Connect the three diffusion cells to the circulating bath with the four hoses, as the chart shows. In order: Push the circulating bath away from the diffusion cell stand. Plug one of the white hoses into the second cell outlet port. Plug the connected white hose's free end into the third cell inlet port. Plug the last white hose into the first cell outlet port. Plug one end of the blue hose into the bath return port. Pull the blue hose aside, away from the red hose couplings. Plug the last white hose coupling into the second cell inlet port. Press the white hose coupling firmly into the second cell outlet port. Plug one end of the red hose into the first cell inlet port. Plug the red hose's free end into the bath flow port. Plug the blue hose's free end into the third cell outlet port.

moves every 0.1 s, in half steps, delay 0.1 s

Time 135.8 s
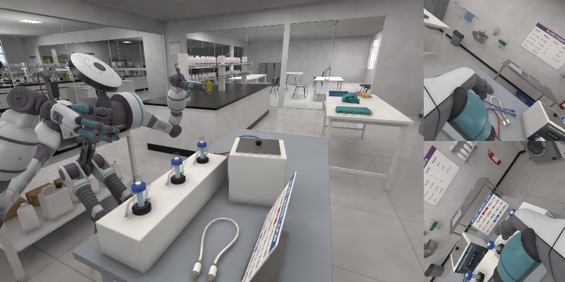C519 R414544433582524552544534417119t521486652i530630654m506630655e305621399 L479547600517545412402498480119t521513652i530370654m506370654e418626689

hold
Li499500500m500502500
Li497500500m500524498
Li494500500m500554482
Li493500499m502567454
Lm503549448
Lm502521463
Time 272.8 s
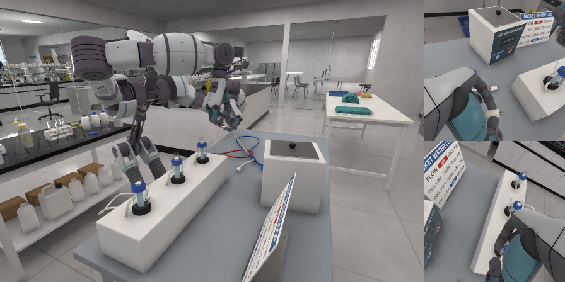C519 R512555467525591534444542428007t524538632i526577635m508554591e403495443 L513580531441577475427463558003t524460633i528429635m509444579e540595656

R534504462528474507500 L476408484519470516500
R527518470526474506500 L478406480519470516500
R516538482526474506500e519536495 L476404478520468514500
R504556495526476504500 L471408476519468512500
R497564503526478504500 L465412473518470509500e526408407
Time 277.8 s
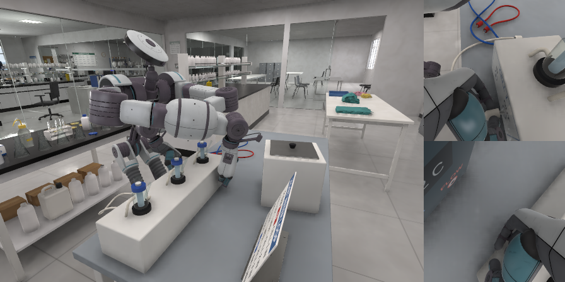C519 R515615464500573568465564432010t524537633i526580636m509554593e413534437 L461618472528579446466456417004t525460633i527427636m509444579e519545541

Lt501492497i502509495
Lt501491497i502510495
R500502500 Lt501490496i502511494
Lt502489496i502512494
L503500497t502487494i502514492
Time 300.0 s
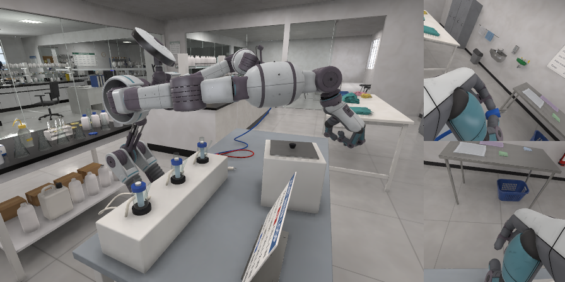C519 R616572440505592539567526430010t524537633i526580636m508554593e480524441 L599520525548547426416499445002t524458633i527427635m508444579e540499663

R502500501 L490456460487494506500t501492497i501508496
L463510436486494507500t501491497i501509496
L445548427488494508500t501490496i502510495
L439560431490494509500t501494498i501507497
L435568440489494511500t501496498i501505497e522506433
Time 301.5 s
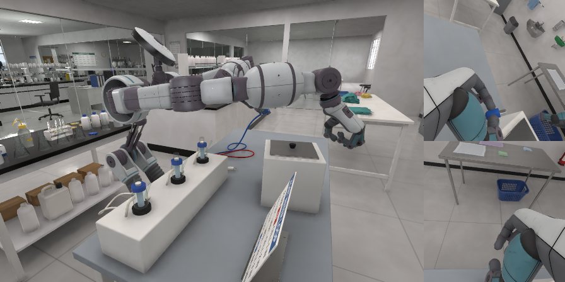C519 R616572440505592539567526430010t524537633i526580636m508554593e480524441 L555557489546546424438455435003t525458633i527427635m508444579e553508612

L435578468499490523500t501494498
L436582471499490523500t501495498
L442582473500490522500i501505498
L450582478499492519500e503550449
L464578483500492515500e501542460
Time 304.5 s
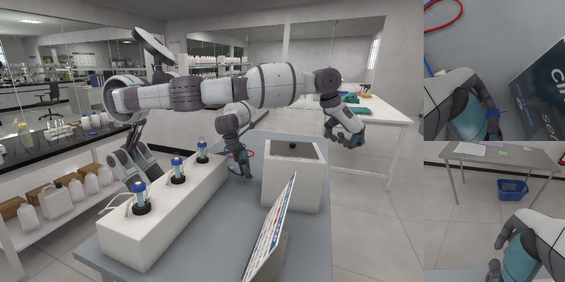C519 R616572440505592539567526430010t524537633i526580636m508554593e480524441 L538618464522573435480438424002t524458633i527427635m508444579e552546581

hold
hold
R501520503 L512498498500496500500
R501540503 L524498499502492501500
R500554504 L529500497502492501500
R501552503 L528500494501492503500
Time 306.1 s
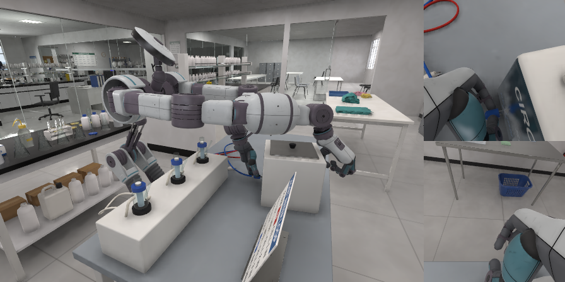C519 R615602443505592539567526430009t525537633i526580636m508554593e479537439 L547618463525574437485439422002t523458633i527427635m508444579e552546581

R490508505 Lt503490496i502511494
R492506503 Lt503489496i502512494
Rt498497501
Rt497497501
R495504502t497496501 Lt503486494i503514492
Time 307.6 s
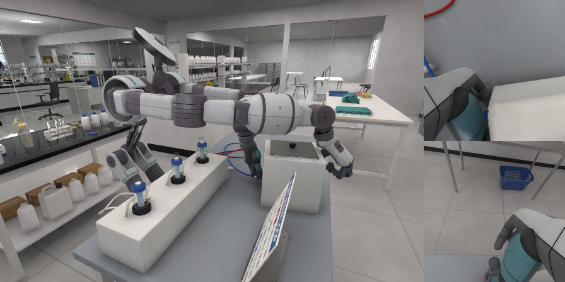C519 R613603444499591542565532431007t526540633i526580636m508554593e480537440 L550617461522566428500426433001t518456632i527426636m508444578e554552590

L521500495492498503500
Rt493490500
Rt493489501
hold
Rt493490500
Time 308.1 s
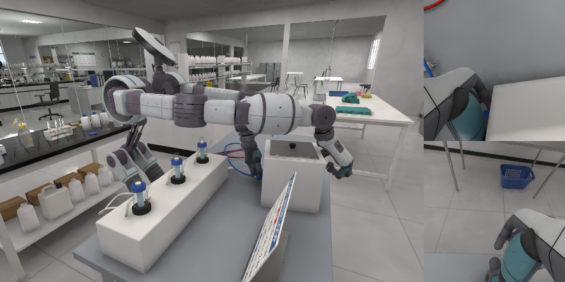C519 R613603444498591542565533432009t525538632i526580636m508554593e481537441 L550617461521563425502423436001t518456632i527426636m508444578e554554592

Rt493489499
R493500497t493488500 L517500496t507482491i504519489e501496503
R505480493t493489500 L507500498t502495498i501506498e501494503
R516454491t493489502 L497500501t500501500i500500501
R516422493t494491501 L493500502i500499500
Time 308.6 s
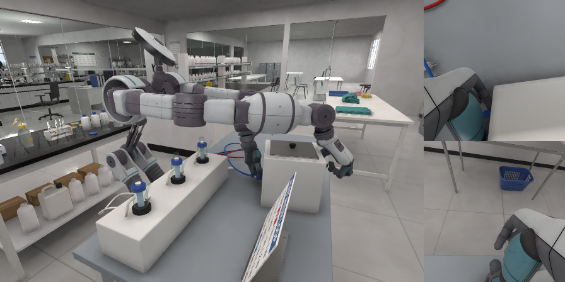C519 R614601443501591541565530431013t522533631i526580636m508554593e481537441 L550617462522562425502423436001t518456632i527426636m508444578e555553592

R507408498t497494501 L491502501t500501500i500499500
R501400498t500497500 Lt500501499i500499499
R500408500 Lt500503499i500496499
R500424500t502498500 Lt502508500i499492499m500501505
R502446501t504507501 Lt504511502i498488499m500500507
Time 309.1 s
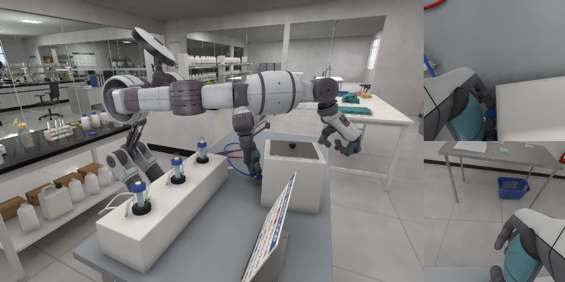C519 R616576443505592539567526430021t519526632i526580636m508554593e480525441 L549617462521562425502423437008t518461632i526421635m508444579e554553592

R502472501t505508501 Lt505508502i499492500m500500507
Rt503509500 Lt504504501i500497500m500500507
Rt502506499 Li500501500m500501506
Lm500501506
R500494500t501502501 L497496503t502500500
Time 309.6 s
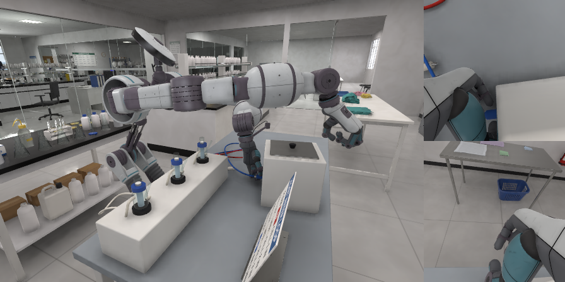C519 R616573443505592539567526430010t524537632i526580636m508554593e480524442 L549617462521562425502423437019t523469633i525414635m508445591e555553592

R500474500t500500501 L484486509
R500452500 L468470515
R500434500 L456450524
R499432502 L454432529t499500500
R500442500 L462420530
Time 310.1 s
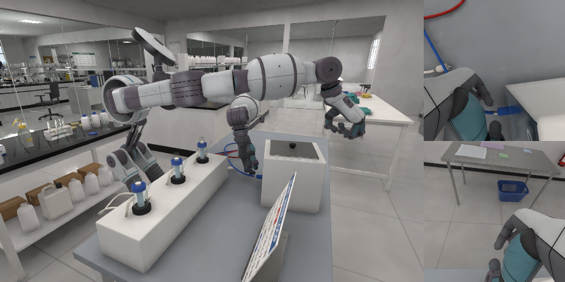C519 R616562443505592539567526430010t524537633i526580636m508554593e480520443 L542609466522562425502423437019t525469634i525414635m508446593e555550594

R500462500 L474412528e506450522
R500484500 L486408525e504446517
R500494500 L491410522e502448516
L495420519e502454518
L500430517
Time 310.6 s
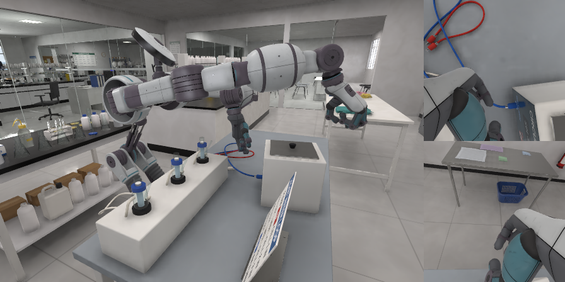C519 R616555443505592539567526430010t524537633i526580636m508554593e481516445 L537587473522562425502423437019t524469633i525414635m508446593e556538599

L499448513
L499464508
L501482503
hold
hold
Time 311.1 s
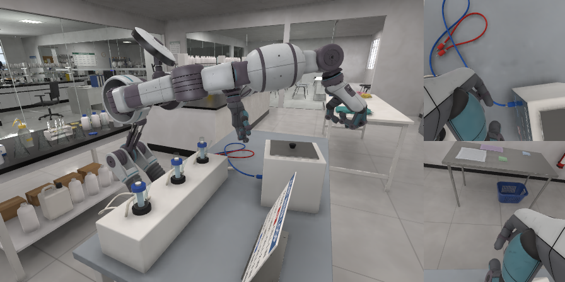C519 R616555443505592539567526430010t524537633i526580636m508554593e481516445 L537577475521562425502423437019t524469634i525414635m508446593e556532601

hold
B499500500
B491500499
B477501499
B462501498
B450501498
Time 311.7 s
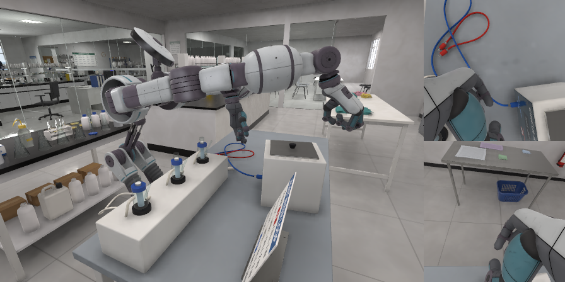C519 R612557444504592540567527430010t524537633i526580636m508554593e477516447 L533578477521563425503423436019t524469634i525414635m508446593e553532603

B442502497
B439502497
B440502496
B446501497
B456501498
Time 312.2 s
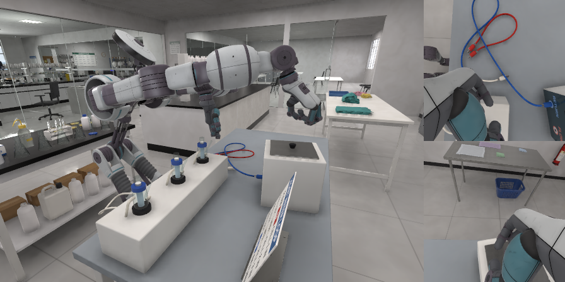C519 R579555458506592539566526429010t524537633i526580636m508554593e445516462 L501576492520562424501423437019t524469633i525414635m508446593e523532617

B470501499
L505504498 B485501499
hold
hold
hold
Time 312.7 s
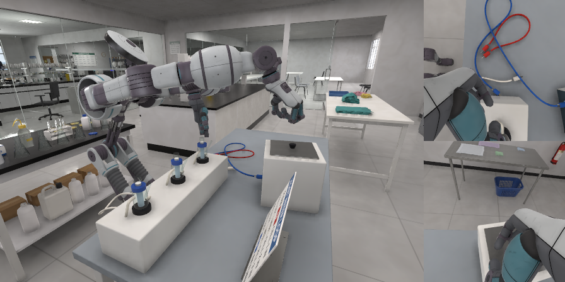C519 R572555461506592539566526429010t524537633i526580636m508554593e437516466 L494577495520562424501423437019t524469633i525414635m508446593e515532621

hold
hold
hold
hold
hold
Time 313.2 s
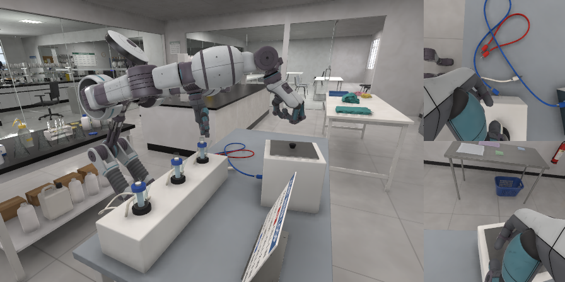C519 R572554461506592539566526429010t524537633i526580636m508554593e438516466 L493576495520562424501423437019t524469633i525414635m508446593e516532621

hold
hold
R472494500500504500500t500497500i500503499 L498504510500508496500t500498500i500502500
R441494496501510498500t500494500i499506499 L497512518501516492500t500498499
R412490489501516496500i499505500 L498518527503524486500t501491497i501508497m500500498
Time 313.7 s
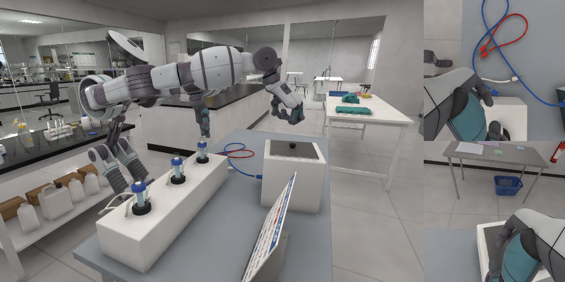C519 R567555461508592539564526427014t524534633i526582635m508554593e431515459 L494578497518562424496423436017t524468633i525416635m508446593e516532623

R396490487501520496500 L496522531503530482500t500498500i500502500m500500501
R385488487503520497500 L498524533504532480500t501497499i501504499m500500499
R383488491503520497500 L499524536505532483500t501492497i501508497m500500497
R383490491503520497500 L499524536505532481500t500501501i500499501m500500501
R383490491503520497500e389486448 L499524536505532481500m500500502
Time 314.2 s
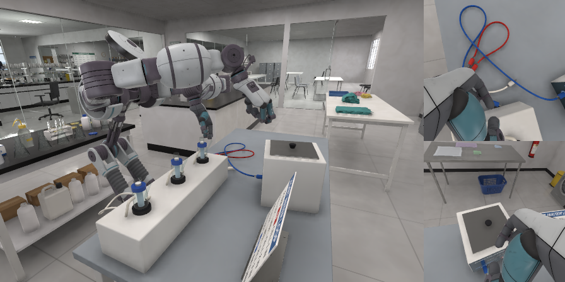C519 R542552459518591538552524418018t524531633i525585635m508554593e408512442 L493583504507563422468428439005t525460631i527424632m509446590e517533631

R383490491503520497500e391490455 L499524534507532481500
R383486491503520497500 L498524533508532480500
R383490491503520497500 L498524533508532480500e499494536
R384490489503520497500 L498524533508532480500e498490538
R384490489503520497500 L499522534510530480500
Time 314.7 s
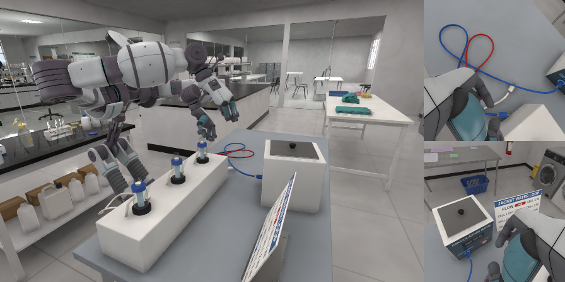C519 R513549457530588536537524410018t524531633i525585635m508554593e380511430 L491590513496567426439440448012t524465633i526419635m508446593e517533642

R383488491503520497500 L498524533510530480500
R383492491503518497500 L496524533510530480500
R385490491504518495500 L496524533511530478500
R385490491502520494500e394518495 L498522533513528479500
R385490491501520496500e393518499 L495524535513528479500
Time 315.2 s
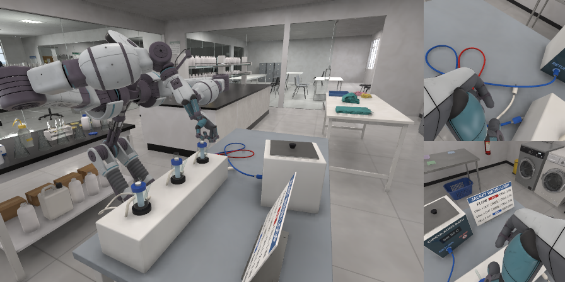C519 R481546454542585531521525405018t524531633i525585635m508554593e346516425 L490597524490576436415459466012t524465633i526418635m508446593e516532652

R393490492503516497500 L496522533513528479500
R409492492503510499500 L496522533513528477500
R431496494 L496524533515528478500
R453496494499502502500 L496524531515528478500e496486516
R475498497 L496524531515528478500
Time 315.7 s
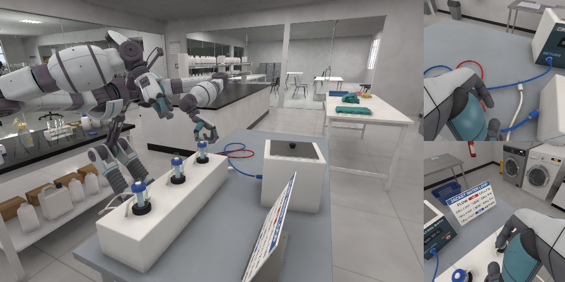C519 R460544453547584529513525404018t524531633i525585635m508554593e327523426 L489603533491585449403481486012t524465633i526418635m508446593e515530658

L496524533515526478500
R500500500502500501500 L495522530514524480500
R500500500 L495518524513520484500
L497514518511516487500
L497510514508510490500
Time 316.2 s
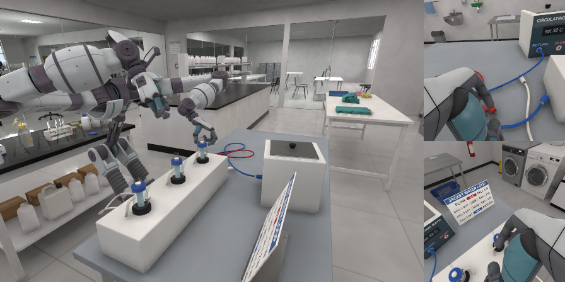C519 R459544453547584529513526404018t524531633i525585635m508554593e326523426 L488609540496592461400498505012t524465633i526418635m508446593e514529660

L499506508504506495500
hold
hold
hold
L498512482500502500500
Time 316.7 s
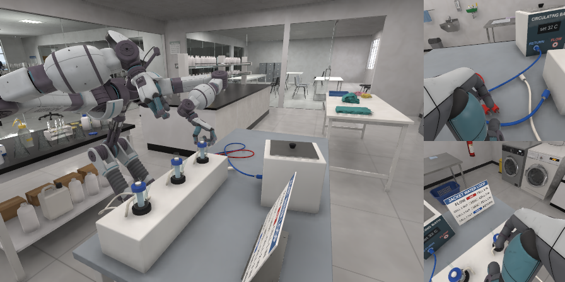C519 R459544453547584529513526404018t524531633i525585635m508554593e326523426 L488610541497593463400500508012t524465633i526418635m508446593e514529661

L496524462500506500500t500499500i500501500e509508461
L495538447500510500500e509516444
L495544442500510500500e510520442
L493546457500508500500
L496540473
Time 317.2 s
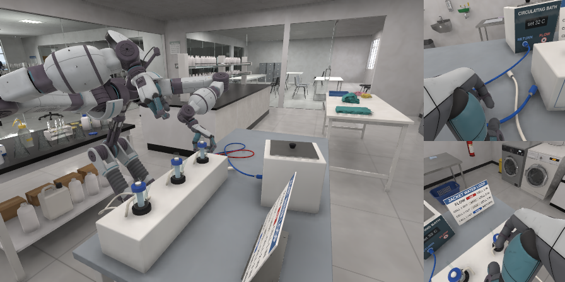C519 R459544453547584529513526404018t524531633i525585635m508554593e326523426 L487618530495593463401500514011t524464633i526419635m508446593e516532651

L498532488
L499526497
L500514500
hold
hold
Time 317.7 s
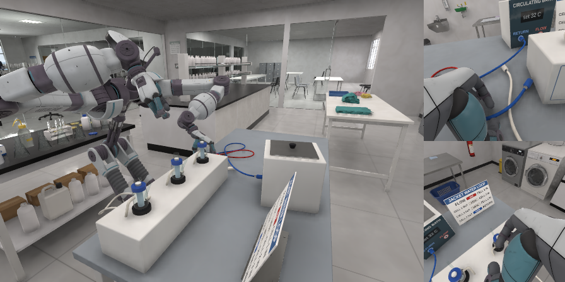C519 R459544453547584529513526404018t524531633i525585635m508554593e326523426 L486624528495593463401500515011t524464633i526419635m508446593e516537646

hold
L501502503500502500500
L501506503
L500508500
L500510500
L500510500
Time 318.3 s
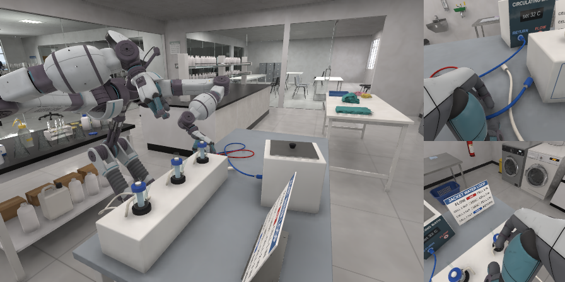C519 R459544453547584529513526404018t524531633i525585635m508554593e326523426 L486625528494593463401500516011t524464633i526419635m508446593e516538646

L500510500
L500510500
L500510500
L500510500
L500500500
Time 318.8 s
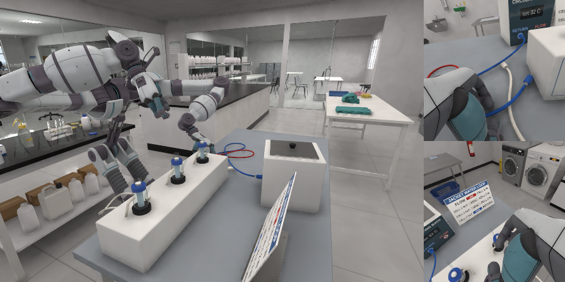C519 R459544453547584529513526404018t524531633i525585635m508554593e326523426 L486628528494593463401500516011t525464633i526419635m508446593e516540646

Lt499501501
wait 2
L500500500
hold
Lt500497500i500503500
Lt500496500i500505500
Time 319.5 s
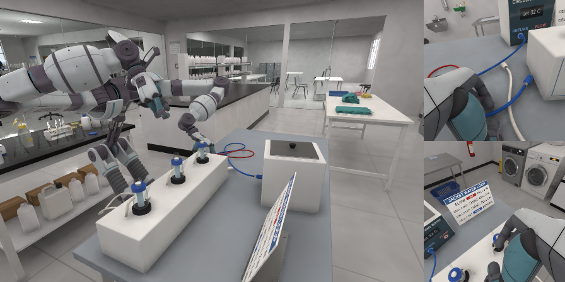C519 R459544453547584529513526404018t524531633i525585635m508554593e326523426 L487627528494593463401500516010t524464633i526420635m508446593e516539646

hold
Lt500497500i501505500
Li501505500
Lt500498500i501505500
Lt500497500i500505500
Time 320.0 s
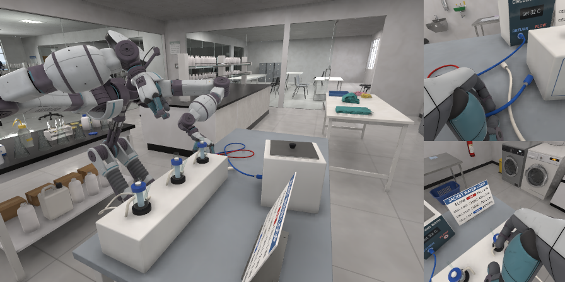C519 R459544453547584529513526404018t524531633i525585635m508554593e326523426 L487627528494593463401500516002t524459633i527427635m509446593e516540646

Lt500496500i500505500
Lt500496500i501505500
Lt500496500i501505500
Lt500495499i501505499
Lt500498499i500502499
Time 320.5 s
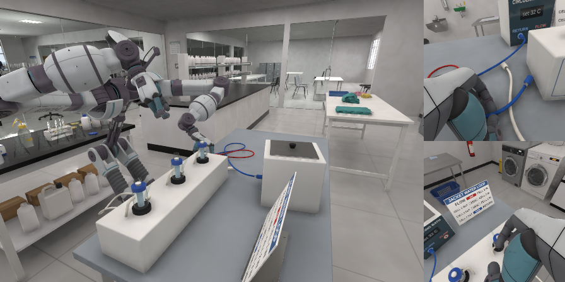C519 R459544453547584529513526404018t524531633i525585635m508554593e326523426 L487627528494593463401500516000t525456634i528432636m509446593e516539646

Lt500495497i501505497m500500497
Lt500493496i501507496m500501496
Lt500492496
Lt500493497m500500496
Lt500495498i501505498m500500496
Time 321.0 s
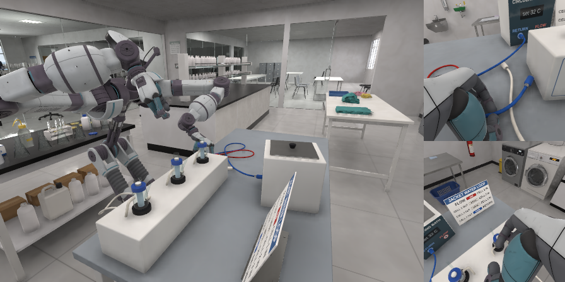C519 R459544453547584529513526404018t524531633i525585635m508554593e326523426 L487627528494593463401500516000t525455633i528433635m509446589e516540646

Lt500497499i501503499m500500496
Lm500500496
hold
Lm500499498
Li500504498
Lt500496498m500499499
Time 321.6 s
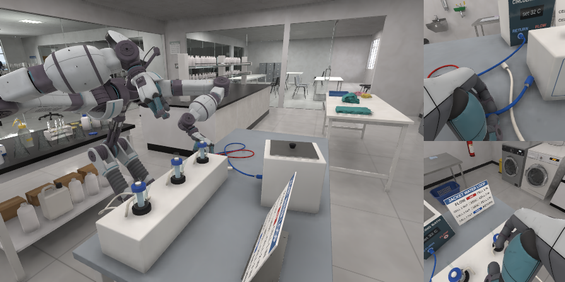C519 R459544453547584529513526404018t524531633i525585635m508554593e326523426 L487627528494593463401500516000t525456634i528433636m509445583e516539646

hold
Lm500500499
Lt500495498m500500499
hold
L500486500m500500498
L502460501i501505498
L506428500t500496498i501504498
L507404503m500500501e493436519
L507394503498496495500e495428519
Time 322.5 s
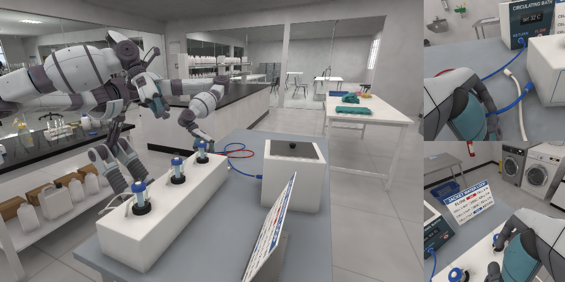C519 R459544453547584529513526404018t524531633i525585635m508554593e326523426 L487620528494593463401500516000t525456634i528433636m509445580e516535648

L511392504495492491500m500500502e492436514
Re502498501 L518394503494490489500t500495498m500500501e490442515
L529394503492490488500i501505497m500500499e487442521
L537400504492490488500t500494497i501506497
L545400505492488488500t500493497m500499498
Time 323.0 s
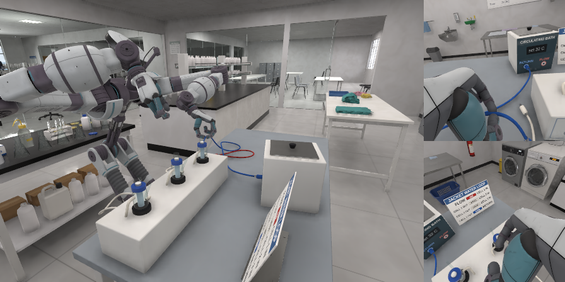C519 R459544453547584529513526404018t524531633i525585635m508554593e326523426 L492592529504591458401508509000t525456634i528433636m509445581e514518653

L554408506491488490500i501507496
L561412505491490490500t500493497e483464532
L565414504491490490500m500500499e484466535
L566414502491490490500t500493497e485470528
L566416502491488490500t500495498i501505498e488476525
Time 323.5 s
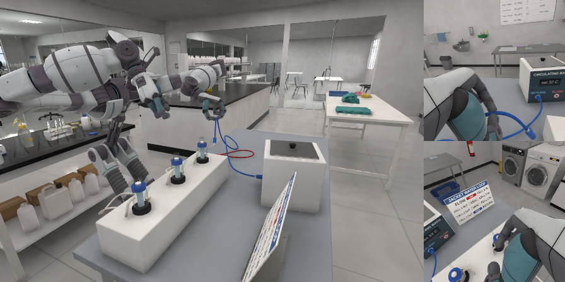C519 R459544453547584529513526404018t524531633i525585635m508554593e326523426 L507567530516586452402518498000t525455634i528433636m509444579e510508662

L565416504489488489500t500497498i501503498m500500501e487476523
L565416504489490489500m500501502
L567414505491490490500t500496498i501504498
L567416505490490492500t500495498
L567416505488490491500t500494498i501505498e489480513
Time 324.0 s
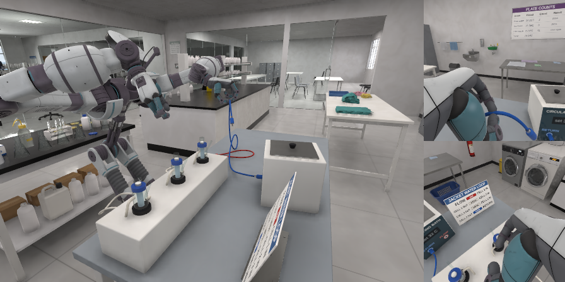C519 R459544453547584529513526404018t524531633i525585635m508554593e326523426 L524545531528580447404525487000t525456633i528433636m509445580e506503668

L565416504488490491500i501506497m500499499
L566414502490490492500t500493497i501507497
L566416502490488494500i501507496m500499498
L568416503490488494500
L569418506490490494500e492480499
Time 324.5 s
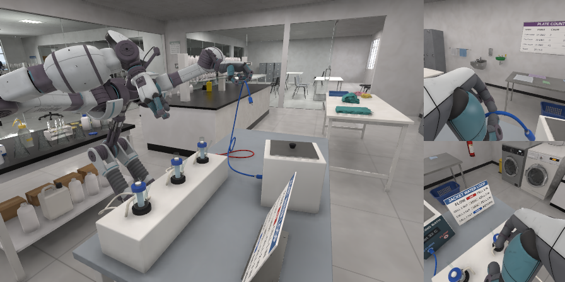C519 R459544453547584529513526404018t524531633i525585635m508554593e326523426 L544520532539573443408530475000t525455634i528433636m509444579e504498670

L572422509490490494500t500493497
L576428515490490494500
L584436520491490494500
L591448525491490496500
L595460531491490496500e500504506
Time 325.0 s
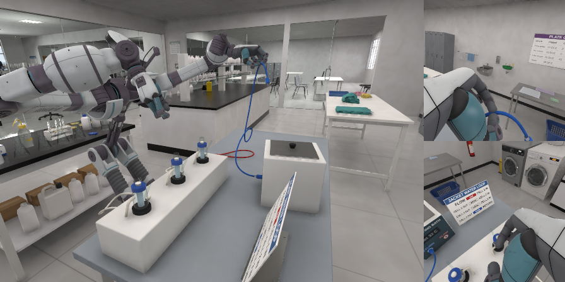C519 R459544453547584529513526404018t524531633i525585635m508554593e326523426 L562502534546567442411531466000t525455634i528433636m509444579e503495669

L597470536491490496500e501508509
L598474541490490498500e502508505
L598478541490490498500
L599480539492490499500
L599482539494490500500
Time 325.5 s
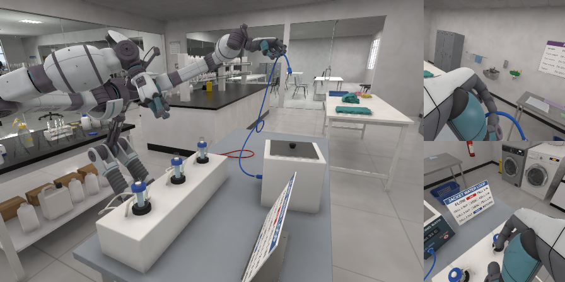C519 R459544453547584529513526404018t524531633i525585635m508554593e326523426 L591493545552561441415528455000t525455634i528433636m509444579e504497670

L599480539493490502500
L599480539493490502500
L600480540493490502500e506500474
L600480540493490502500e506496468
L599478539493490502500
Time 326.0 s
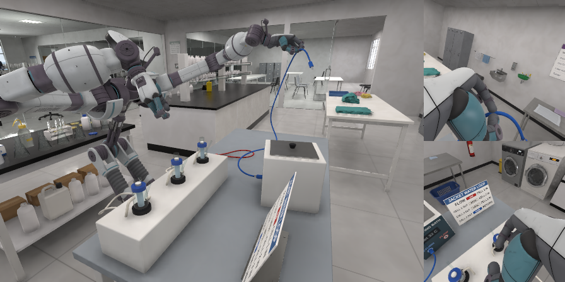C519 R459544453547584529513526404018t524531633i525585635m508554593e326523426 L617487555556559442419524447000t525455634i528433636m509444579e506498664

L595482537495490502500
L587488534495490502500
L573494529497492503500
L556502522497494503500
L534504511
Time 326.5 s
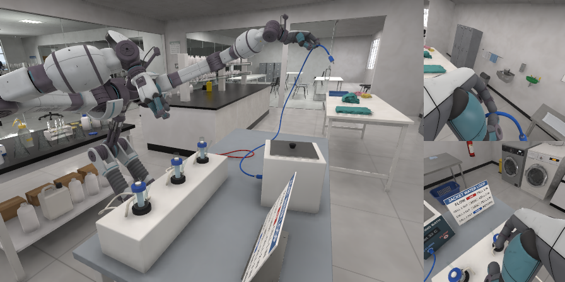C519 R459544453547584529513526404018t524531633i525585635m508554593e326523426 L638484564557559443422519441000t525455634i528433636m509444579e508498654

L513504505
L500500500501498498500t500494497i501506497
Lt499496498i500504498
Li500503498m500501502
hold
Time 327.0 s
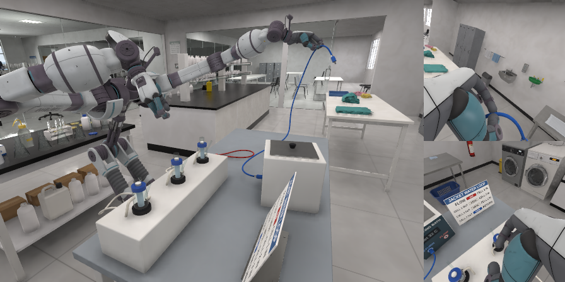C519 R459544453547584529513526404018t524531633i525585635m508554593e326523426 L642484566558559444423518439000t525456634i528433636m509444579e508498651

Lm500501503
L503502499
Lm500500502
L501500498
hold
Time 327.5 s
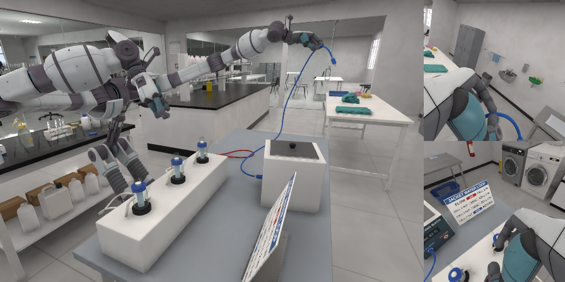C519 R459544453547584529513526404018t524531633i525585635m508554593e326523426 L643484565558559444423518439000t525456634i528433636m509445582e509499650

hold
hold
hold
hold
hold
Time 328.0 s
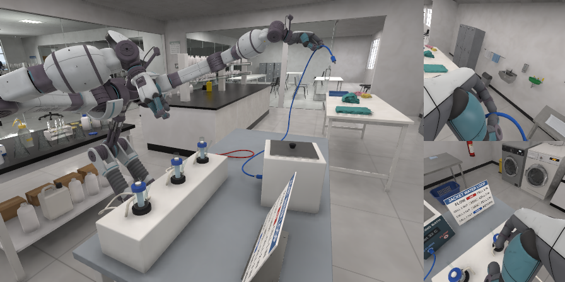C519 R459544453547584529513526404018t524531633i525585635m508554593e326523426 L643484565558559444423518439000t525456634i528433636m509445583e509499650

hold
hold
hold
hold
hold
